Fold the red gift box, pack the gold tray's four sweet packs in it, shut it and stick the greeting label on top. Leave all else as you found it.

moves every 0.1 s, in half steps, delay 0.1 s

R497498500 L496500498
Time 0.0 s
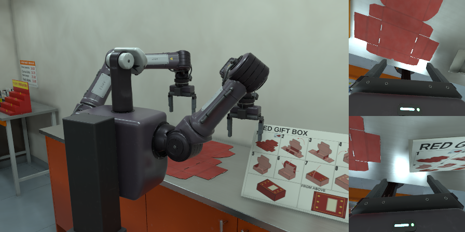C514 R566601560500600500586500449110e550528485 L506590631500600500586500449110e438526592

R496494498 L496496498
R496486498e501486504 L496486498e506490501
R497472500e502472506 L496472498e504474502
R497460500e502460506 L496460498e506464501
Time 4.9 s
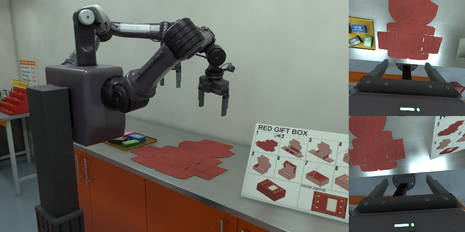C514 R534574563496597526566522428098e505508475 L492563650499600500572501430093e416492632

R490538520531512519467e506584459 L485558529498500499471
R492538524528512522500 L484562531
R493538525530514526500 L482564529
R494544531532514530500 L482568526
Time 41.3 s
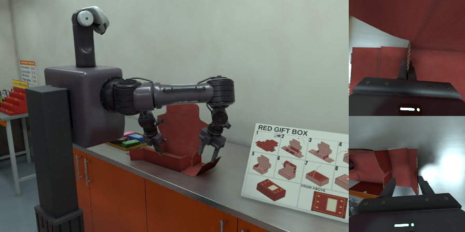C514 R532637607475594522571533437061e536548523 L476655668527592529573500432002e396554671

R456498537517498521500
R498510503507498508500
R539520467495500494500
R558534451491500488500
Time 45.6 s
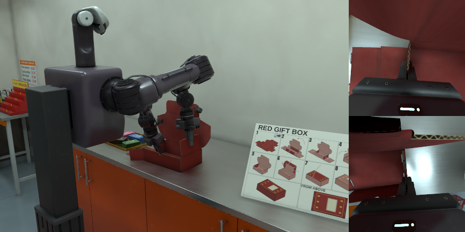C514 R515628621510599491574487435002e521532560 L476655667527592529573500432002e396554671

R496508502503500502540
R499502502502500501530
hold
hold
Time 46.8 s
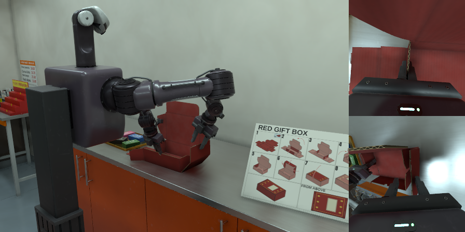C514 R524625614463587532566549443045e535542520 L476655667527592529573500432002e396553671

R562512447528500532500
R548544458518500522500
R514566488510500513500
R473570525
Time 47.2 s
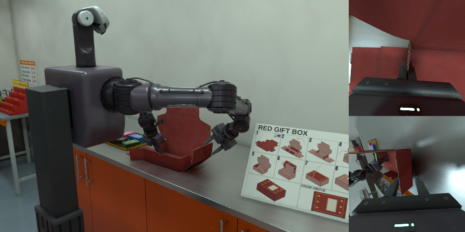C514 R537628603444566549550575457045e535550508 L476655667527592529573500432002e396553671

R448562544
R448546544
R458528538
R463516532e500510520
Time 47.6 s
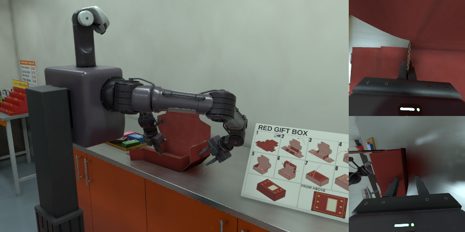C514 R529641609442564550548577458045e535558513 L476655667527592529573500432002e396553671

R466498527e502496517
R469480524e503492510
R469470524497500498500
R466470527494500495500
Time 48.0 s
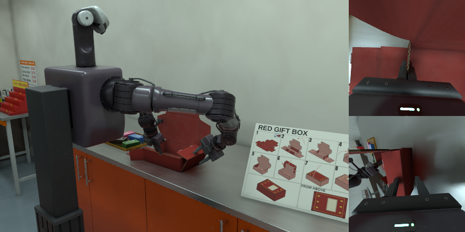C514 R522640615442564551548577459045e535558516 L476655667527592529573500432002e396553671

R463474532493500492500
R463484532492500491500
R472492524493500492500
R487496513
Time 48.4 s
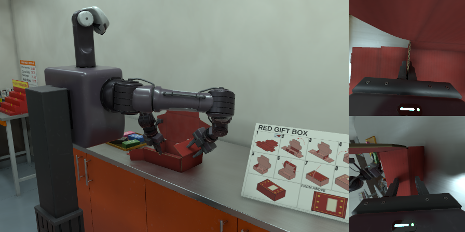C514 R515635621445569548552573455044e535556519 L476655667527592529573500432002e396554671

R496500505498500499500
R499500502
hold
R501504498500498500496
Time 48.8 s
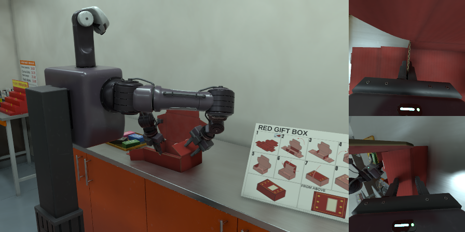C514 R513635623447571547553571453045e535556520 L476655667527592529573500432002e396554671

R508510493
R509516492493500492500
R502516497477502474500
R496514502464500459496e497454569
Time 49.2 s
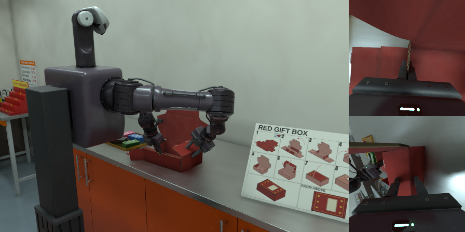C514 R515636622448572545555569453041e535556521 L476655667527592529573500432002e396554671

R495510504457498451500
R496512502455500450496
R499514502457500451500
R498518499462500458496
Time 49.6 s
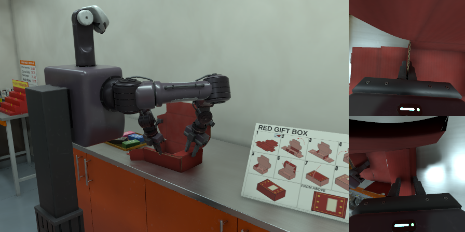C514 R514639622476595521572532438033e533546538 L476655667527592529573500432002e396553671

R497530498472500471500
R493542487475500490496
R480544467465498516500e465524561
R470540451454498533496e458530571
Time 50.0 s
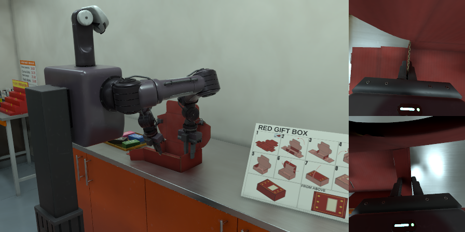C514 R514644622496600499575502434026e526545556 L476655667527592529573500432002e397553671

R469530445451500540500e442526581
R474518455457500535500e433524580
R485508473475500519500e454514550
Re482508519
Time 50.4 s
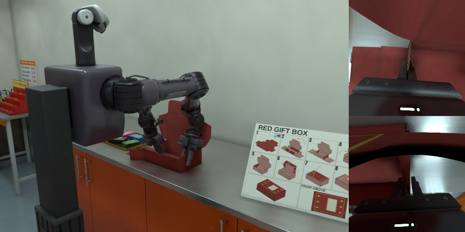C514 R508650613472590468576501435023e516549571 L476655667528592528572500431002e396553671

hold
R502500494
R501500496497500500477
hold
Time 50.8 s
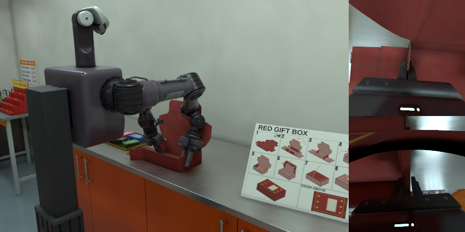C514 R507650612469589465575500434023e514550573 L476655667528592528572499431002e396553671

hold
R501500496500500500500
hold
hold
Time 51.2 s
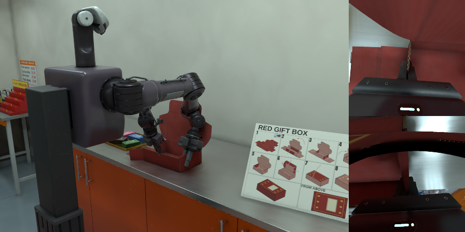C514 R507650612469589465575500434010e514550573 L476655667528592528572499431002e396553671

R498500499
hold
hold
hold
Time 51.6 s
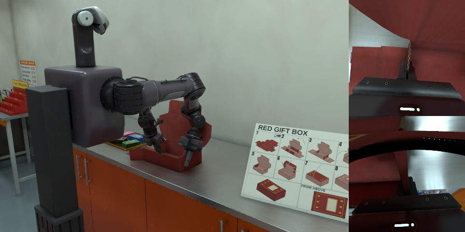C514 R507650612469589465574500433009e514550573 L476655667528592528572499431002e396553671

hold
R497500498
hold
hold
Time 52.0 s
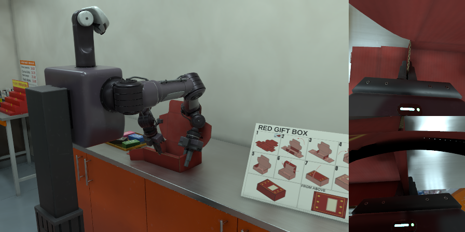C514 R507650612469589465574500433008e514550573 L476655667528592528572499431002e396553671

R497502498499496502506 L490530500500500503506
R497506498e490502510
R497510498e489500511 L490524500
R497514498e487504513 L490518500
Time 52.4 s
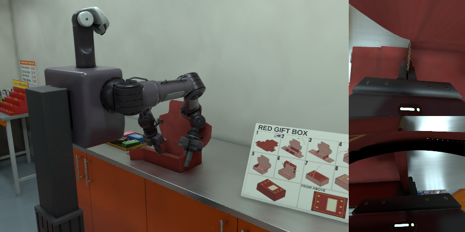C514 R508650612469589466574500433008e514550573 L476655667528592529572500431002e396554671

R497522498e487512513 L491512498
R497528498500498500506e491516511 L491506498
R496530495 L493500499496500505500
R496530495 L494494501494500505500
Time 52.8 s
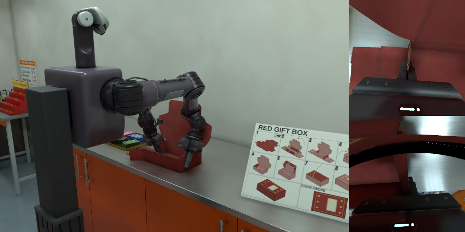C514 R508651612470589466575500434009e514549573 L476654667527592529572500431003e396554671

R495530494 L496494502494500505500
hold
L502500501
hold
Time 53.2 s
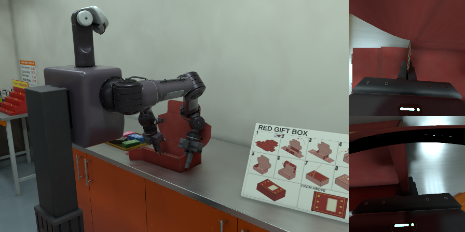C514 R508653613472591468575500434009e514549572 L475654667525594525572500431003e396553671

hold
hold
hold
L505500504
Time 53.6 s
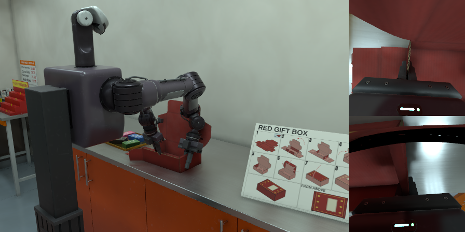C514 R508653613472591468575500434009e514549572 L475654667524594525572500431003e396553671

hold
L503500502
R491524488491498508500
hold
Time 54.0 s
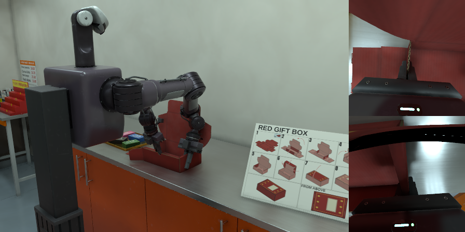C514 R508653613472591468575500434009e514549572 L475654667524594525572500431003e397553671

hold
hold
hold
hold
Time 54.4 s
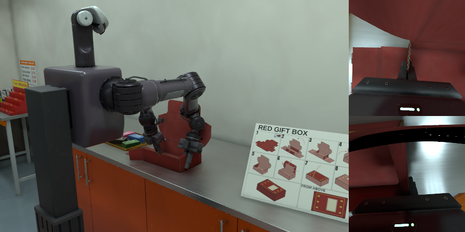C514 R508653613472591468575500434009e514549572 L475654667524594525572500431003e397553671

hold
hold
hold
hold
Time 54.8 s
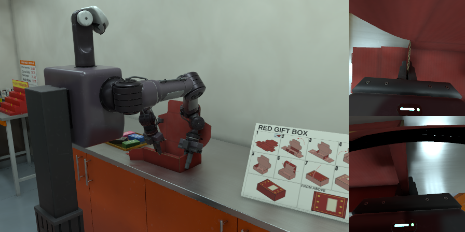C514 R508653613472591468575500434009e514549572 L475654667524594525572500431003e397553671

hold
hold
hold
R493512487491498508490 L502500501501500498510
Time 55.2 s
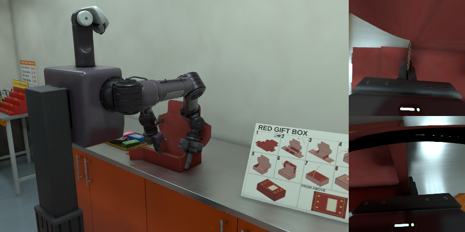C514 R508653613472591469575500434009e514549572 L476654667524594525572500431003e397553671

R493502487 L502500501501500498509
L500498500
L498488499
R493504487 L496450495
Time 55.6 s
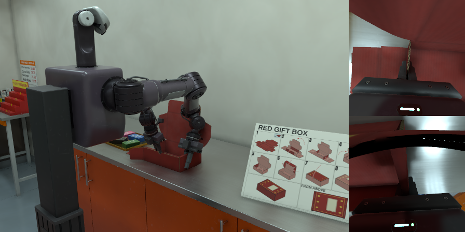C514 R508653613471590468575500434009e515549572 L476654668525594525572500431004e396553671

L492408491e482456504
L490390487e483446502
R493506487 L484398482499504502500e480450500
L453440466498518509500
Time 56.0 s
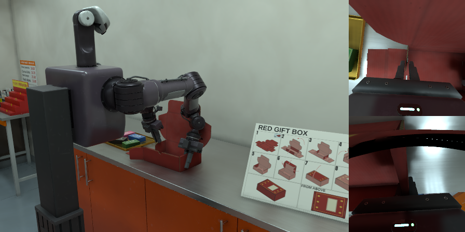C514 R508652613471590467575500434009e514549572 L474634666526593526572500430012e392545672

L421484449501534516500
L405506439501544518500
L401510438500546520500e452494500
L401508438500544520500
